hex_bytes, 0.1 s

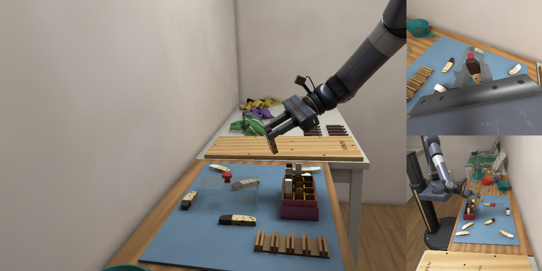R 170 246 862, -88 46 -5, -23 -35 91, 26. Base. Camera 463, -2 27 96, 100 8 0

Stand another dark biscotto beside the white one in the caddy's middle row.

7D277D7337128C093FC7F800800800
